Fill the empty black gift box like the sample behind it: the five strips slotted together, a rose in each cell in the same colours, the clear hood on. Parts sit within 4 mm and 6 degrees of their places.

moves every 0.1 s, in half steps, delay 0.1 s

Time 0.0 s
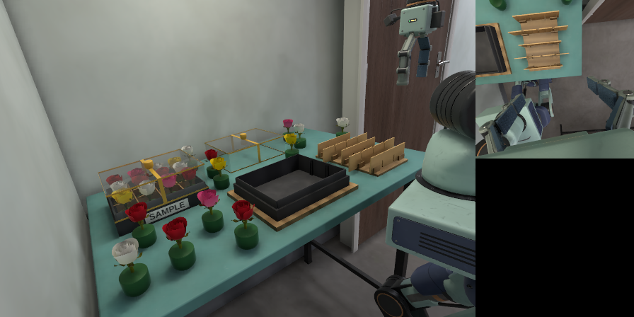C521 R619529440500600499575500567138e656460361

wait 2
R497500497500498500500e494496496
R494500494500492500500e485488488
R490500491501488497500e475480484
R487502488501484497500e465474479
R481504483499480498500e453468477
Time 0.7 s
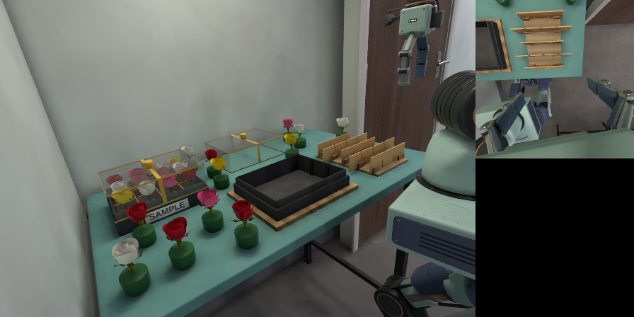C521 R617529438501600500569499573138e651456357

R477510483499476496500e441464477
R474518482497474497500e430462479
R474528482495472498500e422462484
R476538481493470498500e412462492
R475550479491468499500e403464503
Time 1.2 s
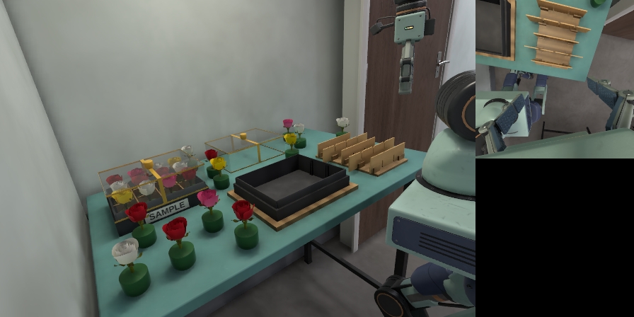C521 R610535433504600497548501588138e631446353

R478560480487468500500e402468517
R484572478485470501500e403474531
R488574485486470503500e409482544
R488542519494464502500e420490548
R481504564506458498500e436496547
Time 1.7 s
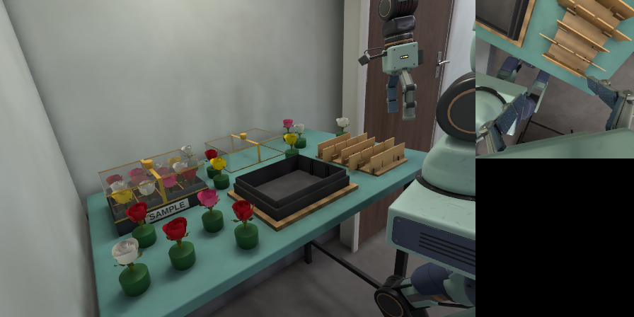C521 R606551431506599487519511597138e605440363

R471488585509456497500e449500546
R465494585508454499500
R465502579505456502500
R461506574504458505500e477508555
R460512566504462505500e489510551
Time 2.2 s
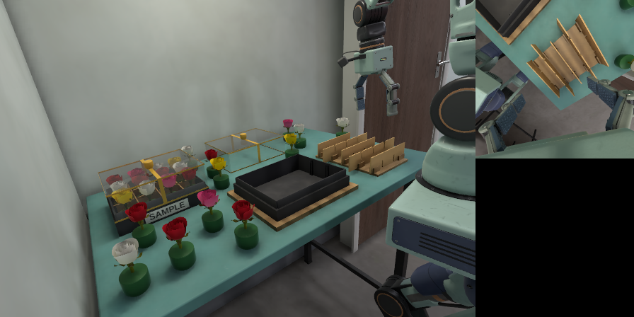C521 R597550453509600496478506597138e594441378

R464514558503466508500e496510546
R463514552503468508500e499510543
R470514545503474509500e503510537
R473512536503478509500e507508530
R480508526503484508500e506506521
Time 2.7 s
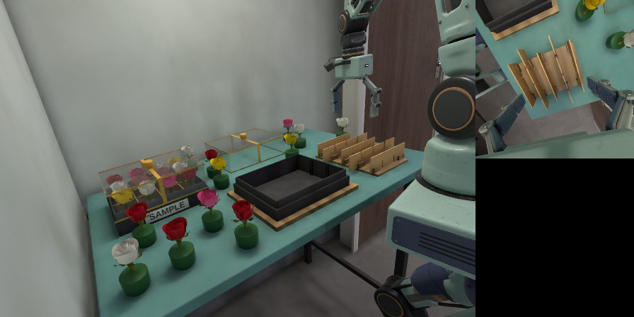C521 R588554466503600499452502588138e594444390

R485506518502488506500e504506516
R491504510e503504508
R495500504501498502500
hold
hold
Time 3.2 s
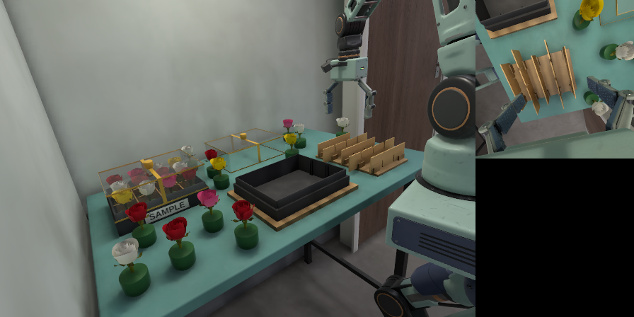C521 R586555469500600500447500585138e595445392

R502512499500500500460
R500528500500500500460
R500542500500500500460
R500550500500500500460
R500544500500500500460
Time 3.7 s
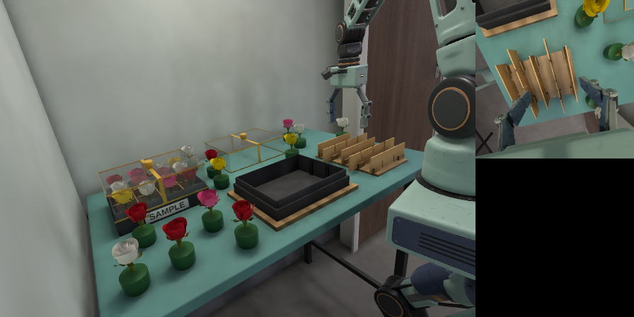C521 R586563469500600500447500585099e595446396

R500532500502500499460
R500514500502500499460
R501504497500500500460
R500500500500500500468
hold
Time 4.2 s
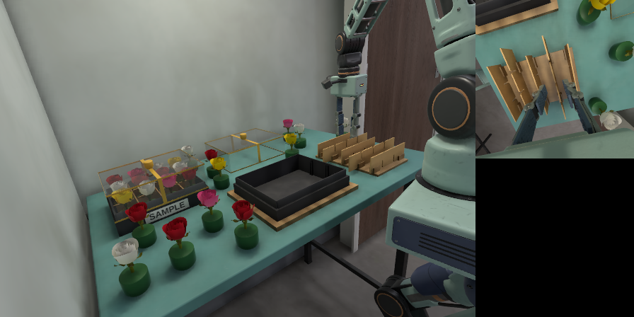C521 R586567469500600500447500585027e594447398

hold
R501518504
R502538506
R501546504
R501542502
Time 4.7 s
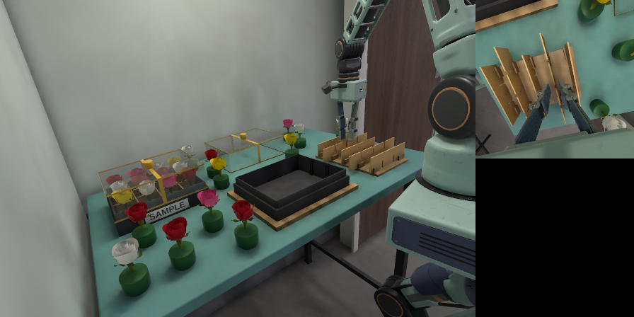C521 R586574470500600500446500584024e594449402

R500534500
R499522498
R499512498
hold
hold
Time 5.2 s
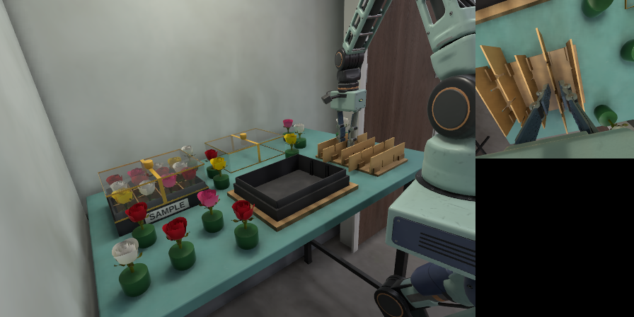C521 R586579470500600500446500584024e593451405

R500500500500500500476
hold
hold
hold
hold
hold
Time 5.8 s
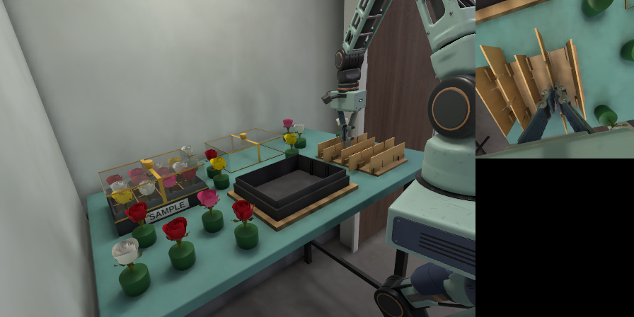C521 R586579470500600500446500584003e593451405

hold
hold
R500478500
R500456500
R496436495
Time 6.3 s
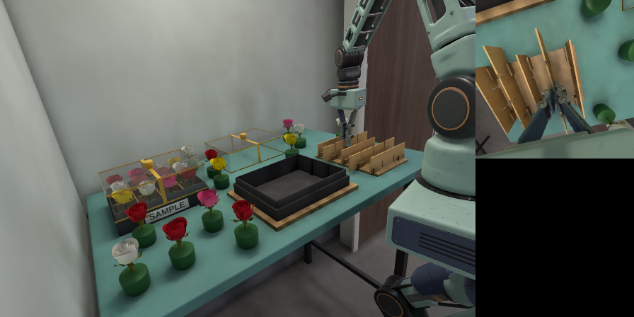C521 R586574470500600500446500584002e594449402

R488430490
R462442471
R437464450
R422482439499500498500
R418488434
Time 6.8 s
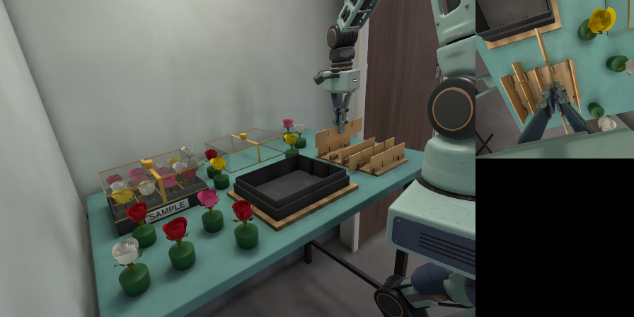C521 R574562460501600501447500585002e592444389

R416492433
R416492433500500500500
R417492435
R416492433
R416494433
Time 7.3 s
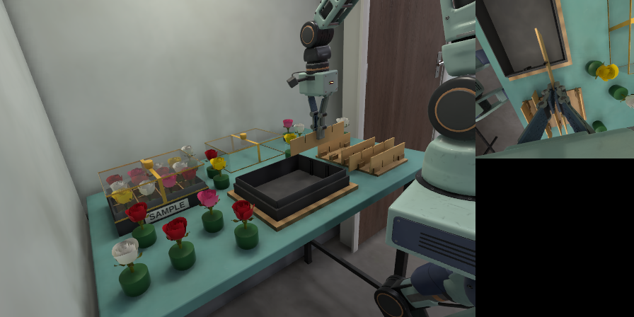C521 R551559443502600502447500585002e589442380

R416492433
R416492433499500498500
R419494436
R421502435
R428508443
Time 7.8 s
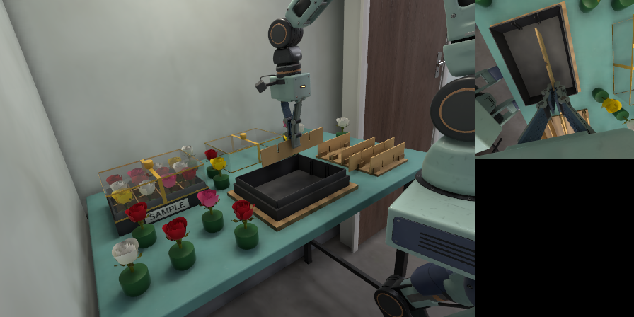C521 R529558425503600502447500585002e585442378

R452522462
R474530480
R491522493
hold
hold
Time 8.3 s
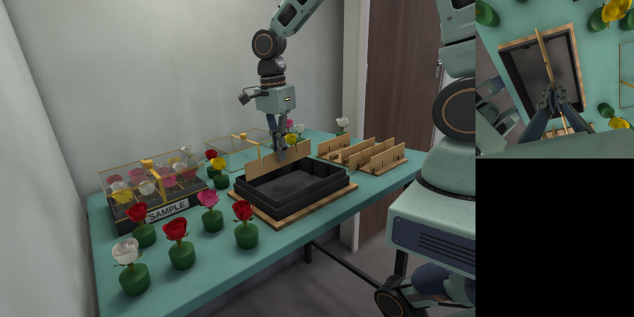C521 R521563420503600502447500585002e580443380

hold
hold
R505504509
R507508514501500497500
R504508511
R501508504
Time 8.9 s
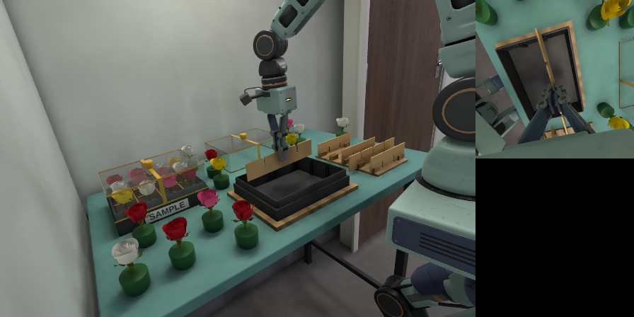C521 R522564422504600502447500585002e580444382

R500510500
R500512500
R499510498
R499508498
R500510500499500503500
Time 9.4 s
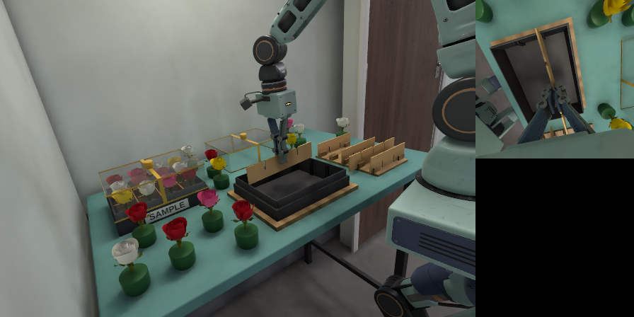C521 R522567421504600502447500585002e579444383

R501514502
R501520502497500503500
R503524501498500505500
R503530501
R502534499
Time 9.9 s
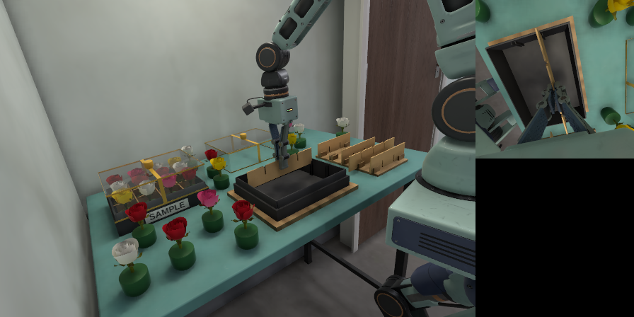C521 R523572422501600500447500585002e577445385

R500534500
R500530500
R500522500
R500516500500500500518
hold
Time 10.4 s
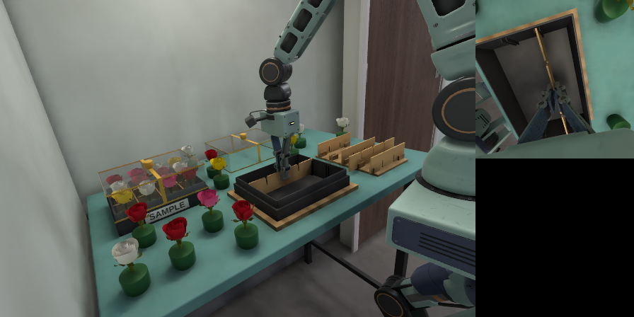C521 R523580422501600500447500585003e574447389

R500502500
hold
hold
hold
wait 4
R500480500
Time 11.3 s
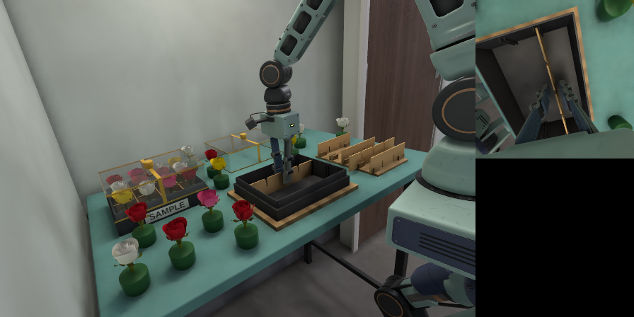C521 R523580422501600500447500585024e574447389

R500454500
R503424501
R511410507
R536420523
R561442539
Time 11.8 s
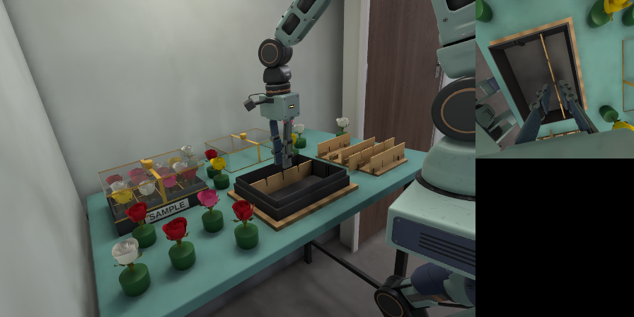C521 R525563423500600501447499585024e583442379

R582470549
R591490550
R599500549
R600504547
R599506543
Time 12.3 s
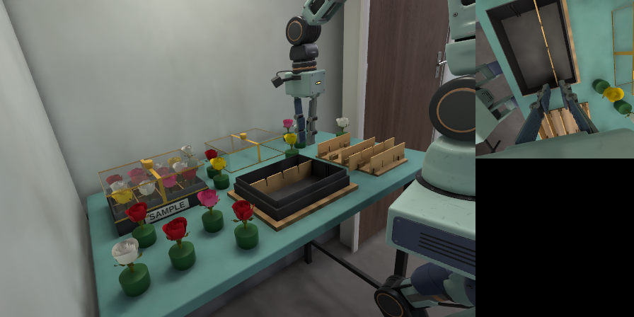C521 R548558435500600500447500585024e591441375

R599506538
R602506535
R603504531
R606504527
R604506524
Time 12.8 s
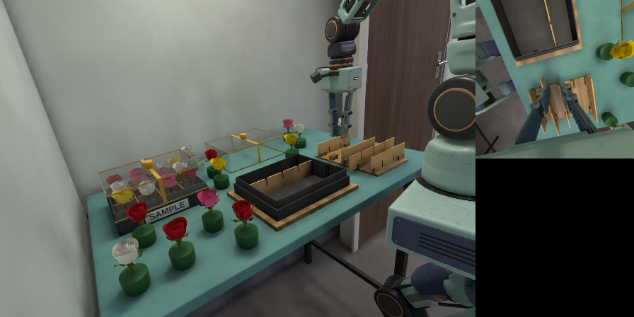C521 R576559444499600499447500585024e595440375

R606514521
R593522515
R561530510
R532534505
R511522502
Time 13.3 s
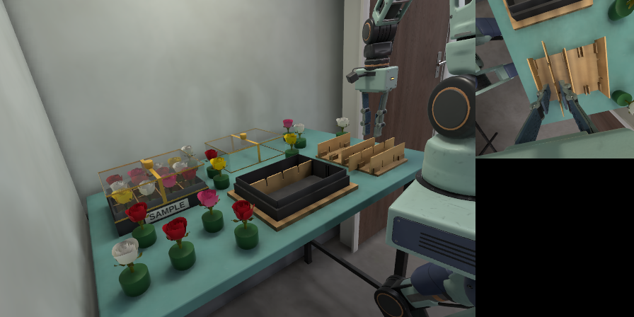C521 R599565448499600499447500585024e598441380

hold
hold
hold
hold
hold
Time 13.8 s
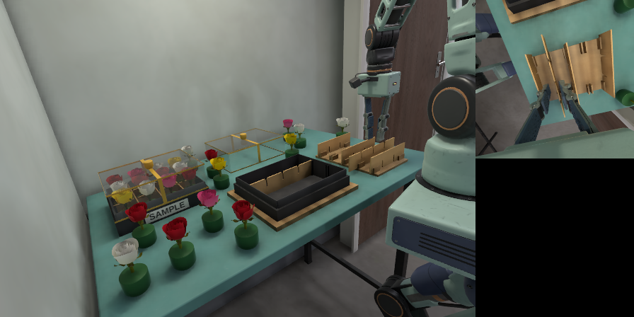C521 R599567448500600500447500585024e598441381

R498520501
R497542499
R497548499
R500544500
R500536500
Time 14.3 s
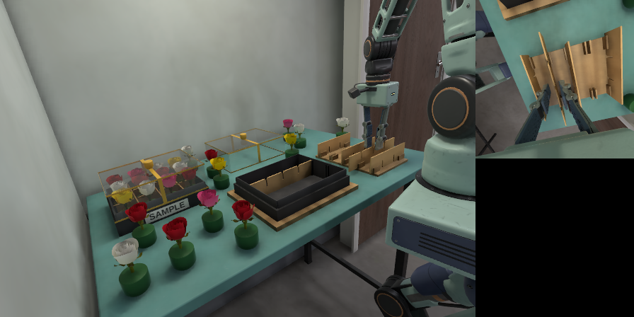C521 R599576448500600499447501585024e597443388

R500526500
R500512500
hold
R500500500
R500500500500500500476
hold
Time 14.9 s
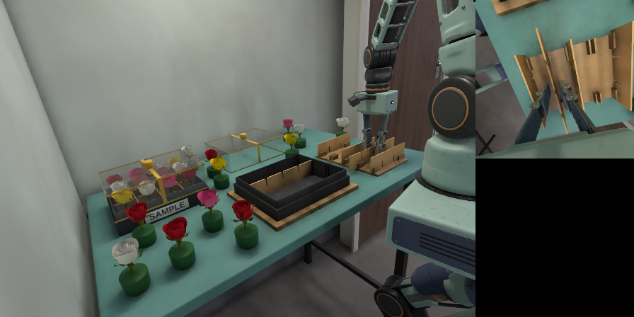C521 R599579448500600500447500585024e597444390

hold
hold
hold
hold
hold
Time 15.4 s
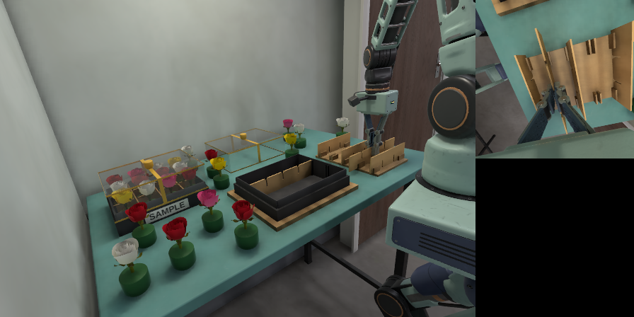C521 R599579448500600500447500585002e597444390

hold
R500478500
R500456500
R493436498
R480430499500500500500
R449442495
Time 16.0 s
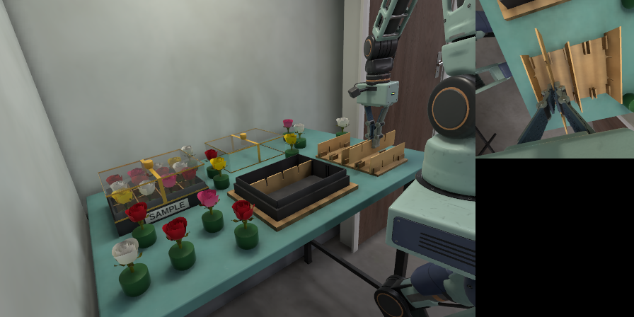C521 R598569448500600500447500585002e597441381

R419462489
R401480481
R395488474500500500500
R398492467
R400490460500500500500
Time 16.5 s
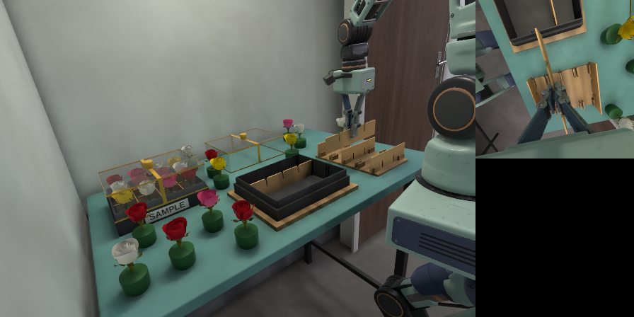C521 R575561444501600500447500585002e594441375

R406490453
R408492446
R412492439
R417492435
R420490427500500500500
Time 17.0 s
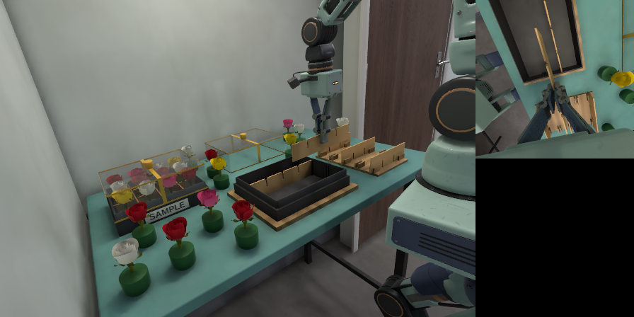C521 R550558430502600501447500585002e592440371

R428492424
R433500422
R444510429
R463522450
R482530473
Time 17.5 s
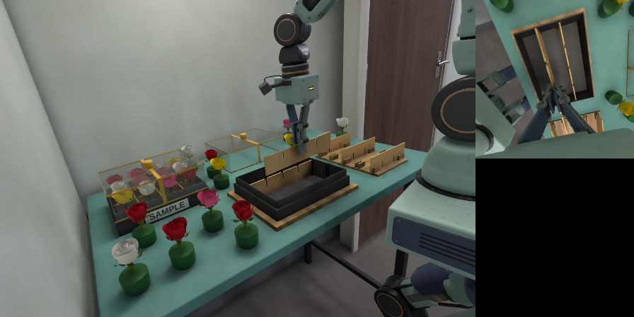C521 R532559411503600502447500585002e589440369

R494522489498500501500
hold
hold
hold
R501500502
hold
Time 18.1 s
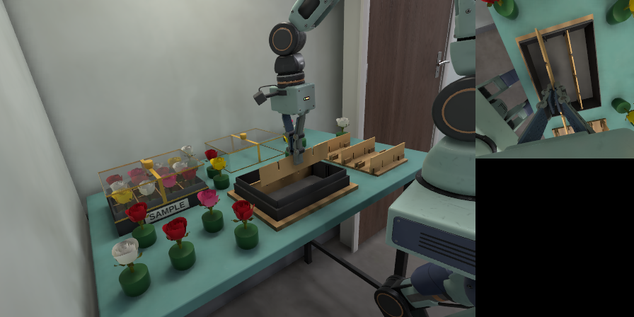C521 R530562409503600501447501585002e588440370

R501500502
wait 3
R501510502
R501520502501500497500
R500520500
R497514499
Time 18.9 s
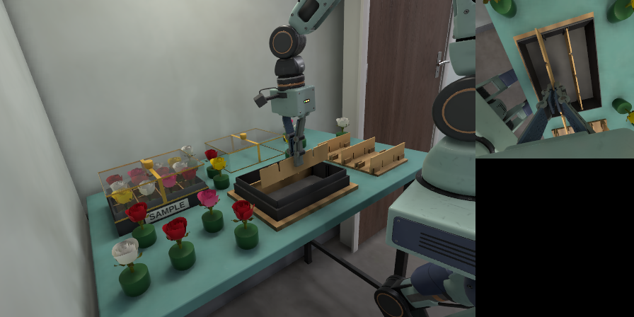C521 R530565409504600501447501585002e586441373

R500510500
R500510500
R500512500499500503500
R500514500
R503518501497500503500
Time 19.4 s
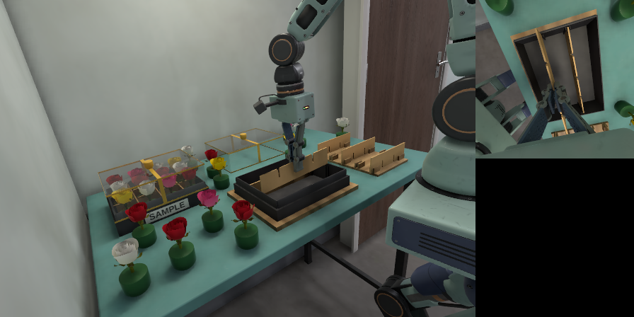C521 R530568409503600501447501585002e585441374

R503524501498500505500
R501530502
R500532500
R499534498
R500530500
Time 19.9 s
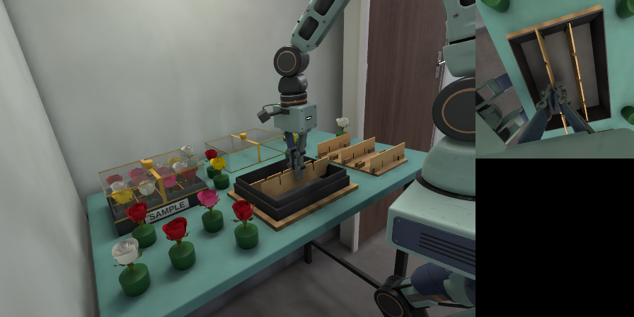C521 R531576409501600500447501585002e582443379

R502524499
R500516500500500500518
hold
R500502500
hold
